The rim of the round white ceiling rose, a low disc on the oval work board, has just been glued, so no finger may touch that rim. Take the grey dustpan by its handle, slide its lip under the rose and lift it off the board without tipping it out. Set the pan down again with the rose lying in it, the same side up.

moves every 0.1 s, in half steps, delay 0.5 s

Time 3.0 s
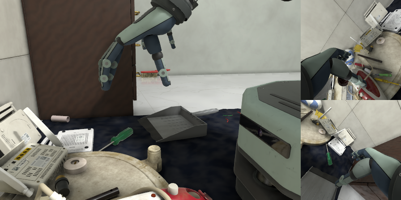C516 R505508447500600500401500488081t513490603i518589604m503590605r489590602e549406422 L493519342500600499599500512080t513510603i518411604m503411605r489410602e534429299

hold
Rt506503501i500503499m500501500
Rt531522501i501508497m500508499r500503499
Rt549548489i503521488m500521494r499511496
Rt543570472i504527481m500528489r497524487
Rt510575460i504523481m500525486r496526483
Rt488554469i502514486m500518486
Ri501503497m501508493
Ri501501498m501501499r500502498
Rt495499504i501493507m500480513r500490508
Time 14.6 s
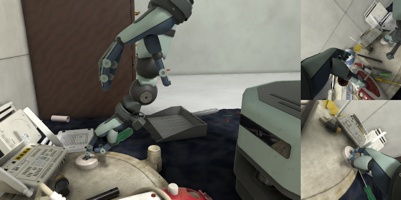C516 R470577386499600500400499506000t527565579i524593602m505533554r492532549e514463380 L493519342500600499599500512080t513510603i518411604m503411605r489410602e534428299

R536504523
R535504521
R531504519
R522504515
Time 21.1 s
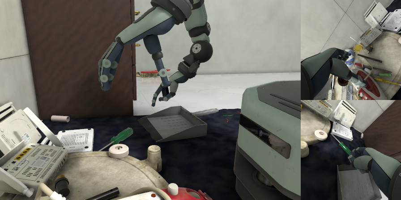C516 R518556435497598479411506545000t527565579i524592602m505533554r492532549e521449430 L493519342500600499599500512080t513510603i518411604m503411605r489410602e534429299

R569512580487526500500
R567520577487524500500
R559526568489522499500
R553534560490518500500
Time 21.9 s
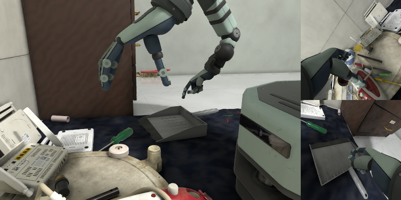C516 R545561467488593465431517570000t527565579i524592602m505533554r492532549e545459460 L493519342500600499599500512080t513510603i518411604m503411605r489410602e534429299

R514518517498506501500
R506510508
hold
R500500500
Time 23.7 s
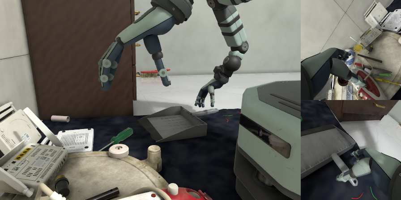C516 R557571480482590460442523578079t514494604i518589604m504582605r490582604e561466468 L493519342500600499599500512080t513510603i518411604m503411605r489410602e534429299

R499506498t500507501i499495501m500498500r500498500
R495512497t500511501i499492501m500495500r500494500
R493518495t500513501i500490501m500491500r500491500
R491522495t500507500i500490500m500490500r500490500
R492526493t500506500i500496500m500489500r500489500
R491526492i500496500m500495500r500495500
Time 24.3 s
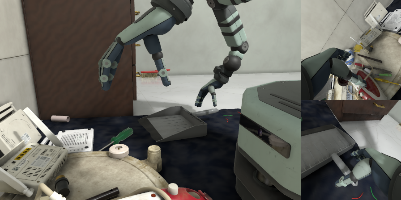C516 R557571480482590460442523578081t513490603i518589604m504589605r490590602e561466468 L493519342500600499599500512080t513510603i518411604m503411605r489410602e534429299

R491528489i500497500m500495500r500496500
R493530488t500509500i500496500m500499500
R494532487t500501500i500500499
R494530487t500499500i500499500m500499500
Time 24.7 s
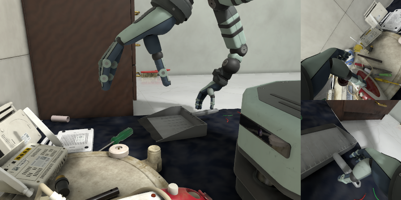C516 R555576479482590460442523578061t513503604i518576605m504578605r490577602e563468468 L493519342500600499599500512080t513510603i518411604m503411605r489410602e534429299

R496524488
R498518491
R498510497
hold
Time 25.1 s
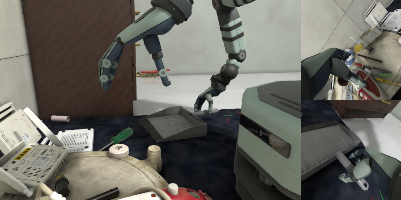C516 R554581477482590460442523578052t513509604i517573605m504574605r490574602e569470470 L493519342500600499599500512080t513510603i518411604m503411605r489410602e534429299

hold
hold
Rt500503500i500488500m500487500r500488500
Ri502492502m499492503r498489502
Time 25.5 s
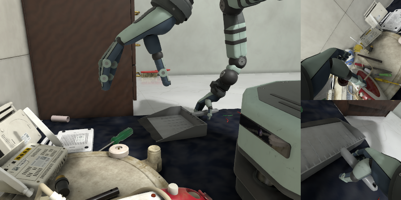C516 R553585475482590461442523578054t513506604i517572605m504573605r490574602e575472471 L493519342500600499599500512080t513510603i518411604m503411605r489410602e534429299

Ri501483498m500484496r499484497
Rt500501500i501483496m500484494r500484496
Ri500483496m501484494r501484495
Ri499484494m501486492r501485494
Ri498485493m501486491r502486492
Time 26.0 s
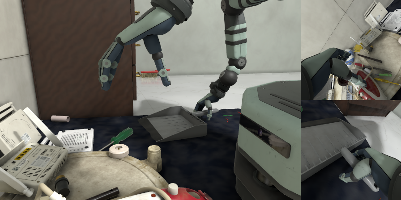C516 R553586475482590461442523578047t513507604i518566606m504567606r490568602e575472471 L493519342500600499599500512080t513510603i518411604m503411605r489410602e534429299

R500500500500500500500i498486492m500487491r502487491
Ri498487491m499489490r502488490
Ri498487490m499490489r501489490
R502502499t500503500i497488489m501491488r501490489
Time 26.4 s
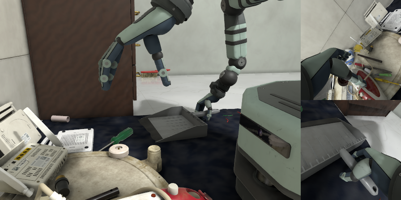C516 R553586475482590461442523578027t513509604i519548603m504549601r489549599e575472471 L493519342500600499599500512080t513510603i518411604m503411605r489410602e534429299

Rt499504501i496489489m502492488r501492488
Rt499508502i497489489m503493488r501493488
Rt499513501i498490488m503493487r501494488
R497500500501498502500
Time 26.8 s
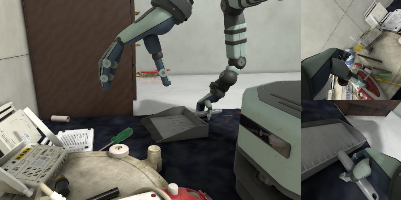C516 R553586475482590461442523578015t513507604i517535596m504533589r492532587e575472471 L493519342500600499599500512080t513510603i518411604m503411605r489410602e534429299

R497500500501496504500t493507499r501495489
R497500500502496506500t491511498r501495487
R499502498501494507500t491514498
R498502497501494507500t494515499i499494493r501495489
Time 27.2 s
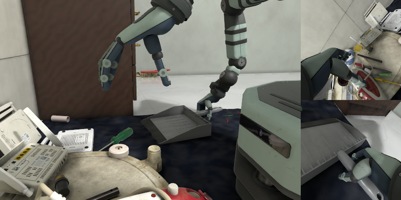C516 R553586475482590460442523578012t514504605i516529590m505528582r492524576e575472471 L493519342500600499599500512080t513510603i518411604m503411605r489410602e534429299

R497502500502494509500r501494489
R494502499502494509500t496509500r501494488
R496502498502494509500e531508501
R496502498502494509500
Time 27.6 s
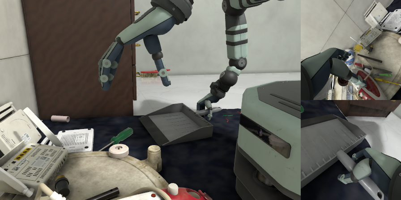C516 R552586475481590460440521577009t512505603i515526587m506528581r492524574e578472471 L493519342500600499599500512080t513510603i518411604m503411605r489410602e534429299

R496502498502494509500
R493502498502494509500
R496498498502494509500
R497490500502496509500
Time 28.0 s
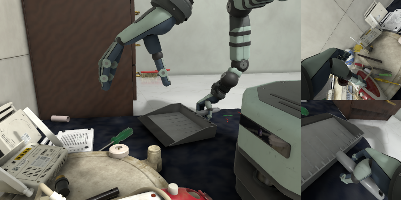C516 R551586475479589460436518575007t513507602i515526587m506528581r492524575e583474471 L493519342500600499599500512080t513510603i518411604m503411605r489410602e534429299

R498480501502498509500
R500470503500500510500
R501464502499500508500
R502468499499500508500
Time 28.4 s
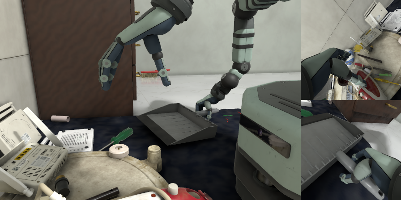C516 R550586474477589460432515572007t513507602i515526587m506528581r492524575e587476471 L493519342500600499599500512080t513510603i518411604m503411605r489410602e534429299

R500478500
R500488500
hold
hold
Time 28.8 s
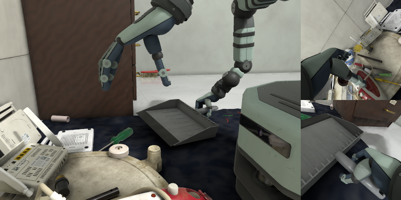C516 R550581475473587459431511571007t513507602i515526587m506528580r492523574e582473471 L493519342500600499599500512080t513510603i518411604m503411605r489410602e534429299

hold
Rt492514501i501500496m499497491r501498492
R501500502497500502500t492515501m499496490
Rt493516501i500499496
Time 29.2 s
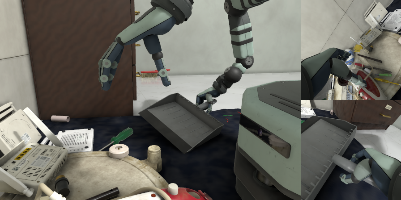C516 R550577474471587459430510571007t512507602i515526587m506528580r492523573e578472471 L493519342500600499599500512080t513510603i518411604m503411605r489410602e534429299

Rt497515500i500496495r501496491
Ri499495494r501495490
Rt499513500
Rt499511500i499495493
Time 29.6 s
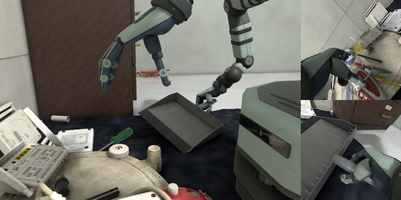C516 R550577474471587459430510571009t510507603i516528587m505528580r492524573e579472471 L493519342500600499599500512080t513510603i518411604m503411605r489410602e534429299

Rt499508500
Rt497507500m499498494r500500496
Rt497507500
Rt496508499m499499493r501500496
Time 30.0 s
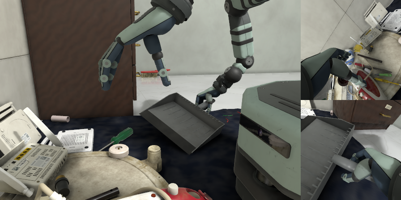C516 R550577474471586459430510571001t508514604i516529586m505528577r493523570e579472471 L493519342500600499599500512080t513510603i518411604m503411605r489410602e534429299

Rt497508500i499496495r501500495
R499498498m499499494
R490494500500498503500
R476488502501498502500
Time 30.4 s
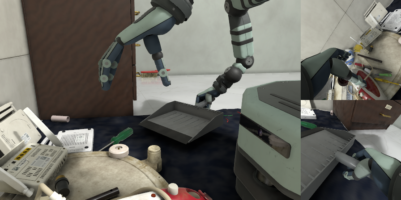C516 R550577475471586459430510571000t507519604i516528585m504526575r493522567e579472471 L493519342500600499599500512080t513510603i518411604m503411605r489410602e534429299

R457482504503496500500
R437476504503496500500
R415468506504494502500
R401462507507492502500
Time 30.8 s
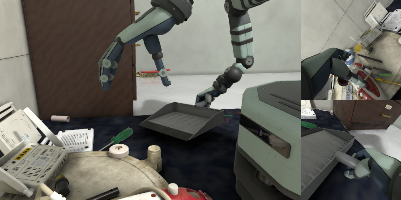C516 R550577474471586459430510571000t504521605i516529585m503527574r493523566e578472471 L493519342500600499599500512080t513510603i518411604m503411605r489410602e534429299

R398462507507490502500
R397464505507492502500
R403470503506492501500
R415476499506494501500
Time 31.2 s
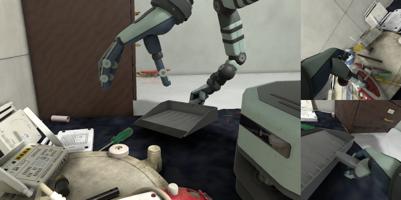C516 R540573475472587460428509569000t504521605i516529585m503527574r493523566e560469467 L493519342500600499599500512080t513510603i518411604m503411605r489410602e534429299

R433492490506494501500
R448506480
R469520476
R483522475
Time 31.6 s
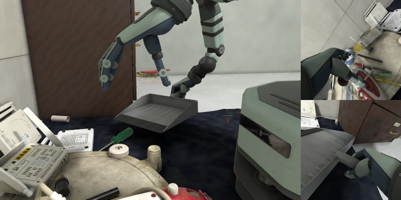C516 R518566476474589463424505565000t504521605i516529585m503527574r493523566e544462459 L493519342500600499599500512080t513510603i518411604m503411605r489410602e534429299

R495520481
R497514487
hold
R499502498498498501500
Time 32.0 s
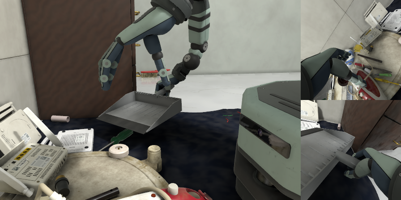C516 R505565474476591465422503562000t503521605i516529585m503527573r493523566e539461455 L493519342500600499599500512080t513510603i518411604m503411605r489410602e534429299

hold
hold
R502500496500500503500
R502504493502500503500
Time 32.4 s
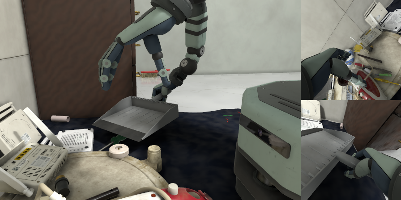C516 R504569470476591465422503562000t503521605i516529585m503527573r493523566e538463455 L493519342500600499599500512080t513510603i518411604m503411605r489410602e534429299

R503510490505500506500
R501512489506500508500
R499512486506500508500
R497510487
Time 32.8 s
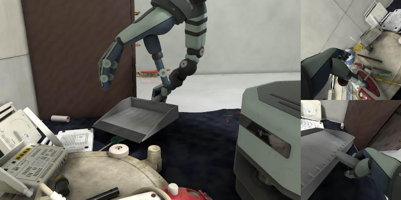C516 R504569470477591465421503561000t503521605i516529585m503527573r493523566e538464455 L493519342500600499599500512080t513510603i518411604m503411605r489410602e534429299

R497506490
R495504494500500503500
hold
hold
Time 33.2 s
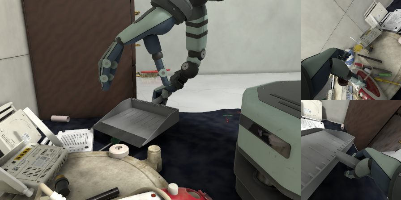C516 R504572468473591469421498561000t503521605i516529585m503527573r493523566e538466454 L493519342500600499599500512080t513510603i518411604m503411605r489410602e534429299

hold
R498498494
R495498491
R490500487
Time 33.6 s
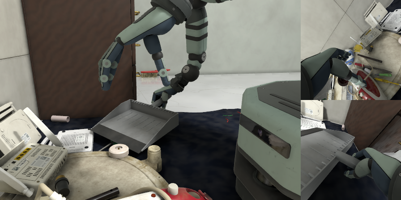C516 R503573466472591471421495561000t503521605i516529585m503527573r493523566e537468454 L493519342500600499599500512080t513510603i518411604m503411605r489410602e534429299

R488504484497502502500
R488504484495502504500
R491504489495500504500
R493502495494500502500
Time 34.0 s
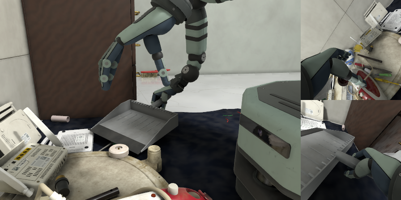C516 R503573465472591471421495561000t503521605i516529585m503527573r493523566e537467454 L493519342500600499599500512080t513510603i518411604m503411605r489410602e534429299

R497502500491500502500
R498500501491500502500
R501500502492500503500
hold
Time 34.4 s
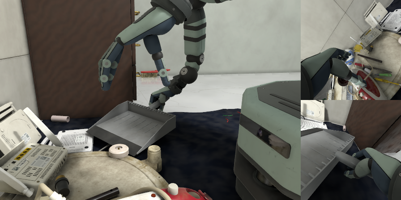C516 R500574462471591469421496562000t503521605i516529585m503527573r493523566e536468453 L493519342500600499599500512080t513510603i518411604m503411605r489410602e534429299

hold
hold
hold
hold
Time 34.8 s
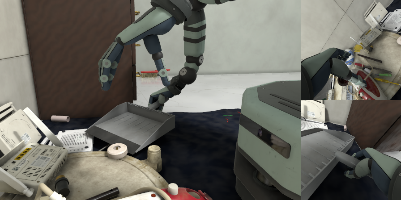C516 R500574462470589465422498562000t503521605i516529585m503527573r493523566e537469453 L493519342500600499599500512080t513510603i518411604m503411605r489410602e534429299

R508500497498504501500
R517500489498508501500
R531502481498514501500
R542502472497520502500
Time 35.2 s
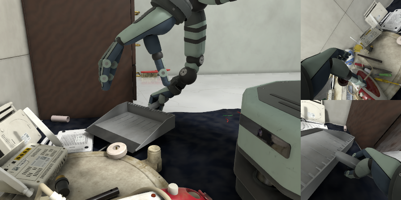C516 R500574462470589465422498562000t503521605i516529585m503527573r493523566e537470454 L493519342500600499599500512080t513510603i518411604m503411605r489410602e534429299

R548504467497524502500
R549504466497524502500
R551504462497526502500
R550502460498526501500
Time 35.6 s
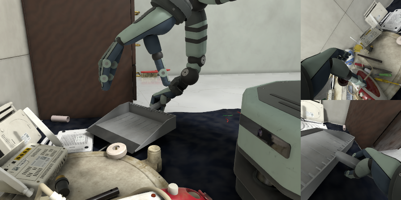C516 R503575460468589467425498566000t503521605i516529585m503527573r493523566e537469454 L493519342500600499599500512080t513510603i518411604m503411605r489410602e534429299

R549504459498526501500
R545504457497526502500
R538506457497524502500e487544480
R523506459497520502500e483538475
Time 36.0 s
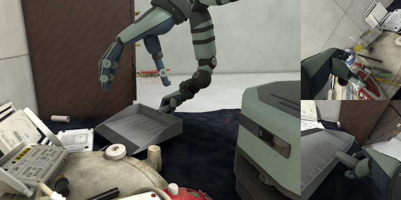C516 R515576452462588473440498580000t503521605i516529585m503527573r493523566e539471455 L493519342500600499599500512080t513510603i518411604m503411605r489410602e534429299

R494508461497514502500e501516494
R464510465498508504500e523496523
R437508469
R427502469
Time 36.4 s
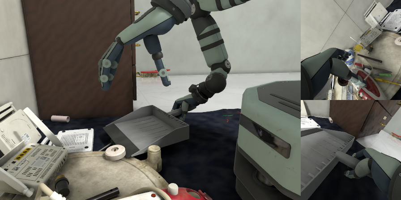C516 R522576445458588479453499589000t503521605i516529585m503527573r493523566e539479454 L493519342500600499599500512080t513510603i518411604m503411605r489410602e534429299

R425498470
R432498475498500501500
R445498482
R456496484
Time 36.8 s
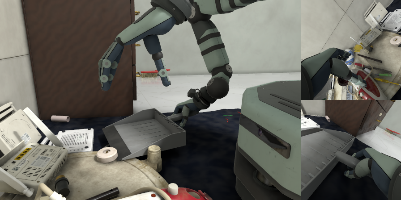C516 R517579437455588481460499592000t503521605i516529585m503527573r493523566e542480456 L493519342500600499599500512080t513510603i518411604m503411605r489410602e534429299

R465498485
R465498485
R466498486
R469498486
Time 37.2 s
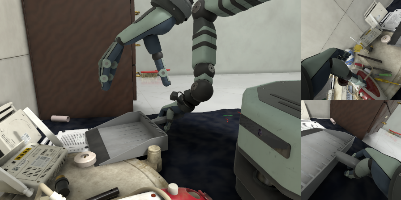C516 R503578432455588481460499592000t503521605i516529585m503527573r493523566e547481459 L493519342500600499599500512080t513510603i518411604m503411605r489410602e534429299

R476500489
R483498491
hold
R497498500
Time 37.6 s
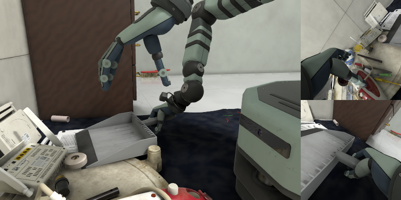C516 R496578429456588481460499592000t503521605i516529585m503527573r493523566e546483458 L493519342500600499599500512080t513510603i518411604m503411605r489410602e534429299

hold
hold
hold
R502502499499500506500
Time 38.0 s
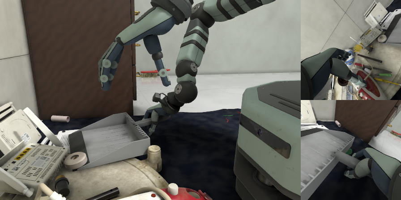C516 R493578428456588481460500592000t503521605i516529585m503527573r493523566e544484456 L493519342500600499599500512080t513510603i518411604m503411605r489410602e534429299

R502506499499500508500
R504508499497500510500
R506506501496502511500
R508506504494502512500
R511508504494500512500
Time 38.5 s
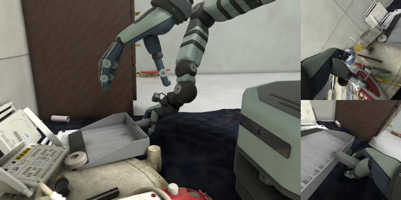C516 R493578428456588481460499592000t503521605i516529585m503527573r493523566e544484456 L493519342500600499599500512080t513510603i518411604m503411605r489410602e534429299

R512506506496500514500e486500488
R515502509494500515500
R516498513492500516500
R515490516490500516500
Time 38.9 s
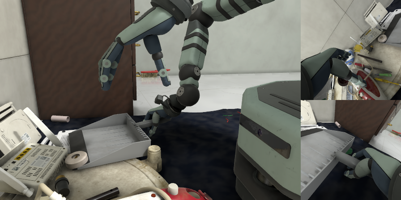C516 R494580428451585480461499592000t503521605i516529585m503527573r493523566e542484455 L493519342500600499599500512080t513510603i518411604m503411605r489410602e534429299

R521486519490500516500
R522484521488498517500
R520484522487498518500
R516484523485498520500
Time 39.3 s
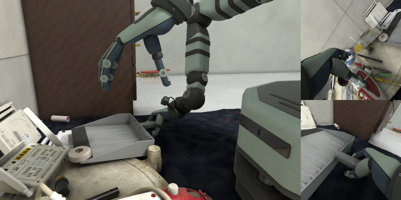C516 R496581430444580477460499592000t503521605i516529585m503527573r493523566e538484452 L493519342500600499599500512080t513510603i518411604m503411605r489410602e534429299

R514486524484498518500e505526493
R514490524484498518500e520526512
R511490524485498520500e533528522
R509494518487498516500e532522521
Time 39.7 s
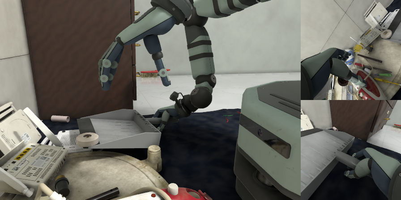C516 R501578433437572471459501591000t503521605i516529585m503527573r493523566e534485447 L493519342500600499599500512080t513510603i518411604m503411605r489410602e534429299

R504494512492500512500e523508520
R502498506495500507500
hold
hold
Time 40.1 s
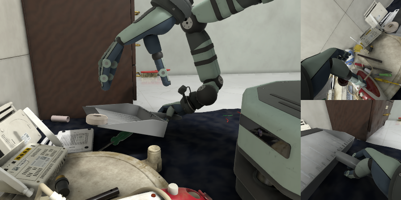C516 R504575438431562463457507590000t503521605i516529585m503527573r493523566e537491448 L493519342500600499599500512080t513510603i518411604m503411605r489410602e534429299

hold
R508500507501500502500
R518500516502502499500e517494518
R534502529503504495500e533488532
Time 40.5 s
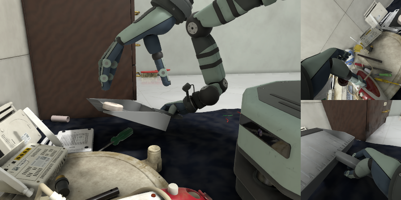C516 R505575440428556459456509590000t503521605i516529585m503527573r493523566e540492450 L493519342500600499599500512080t513510603i518411604m503411605r489410602e534429299

R548504538507504492500e549484545
R563504550510504490500e563482550
R572500558510504487500e571474551
R575498563510506487500e574468548
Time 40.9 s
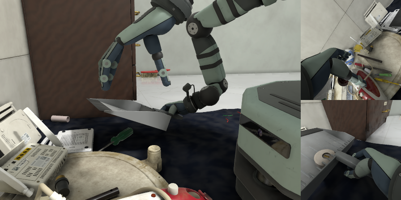C516 R505575441428556460456508590000t503521605i516529585m503527573r493523566e542492451 L493519342500600499599500512080t513510603i518411604m503411605r489410602e534429299

R575498563510506487500e564468539
R574498561512504486500
R574500561512504486500
R570504559510506487500
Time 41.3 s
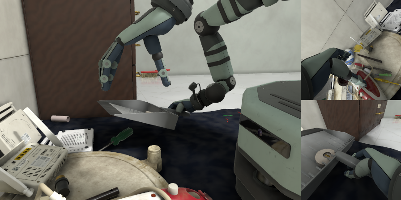C516 R516576450431564465460506591000t503521605i516529585m503527573r493523566e554488461 L493519342500600499599500512080t513510603i518411604m503411605r489410602e534429299

R566508557510506487500
R560516550510506487500
R551522541508504488500
R538528531507504492500
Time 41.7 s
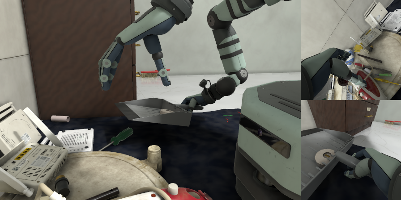C516 R532576463438574474464503593000t503521605i516529585m503527573r493523566e564483466 L493519342500600499599500512080t513510603i518411604m503411605r489410602e534429299

R526528523505502493500
R512528511503502495500
R504526505502502496500
R500522500500500497500
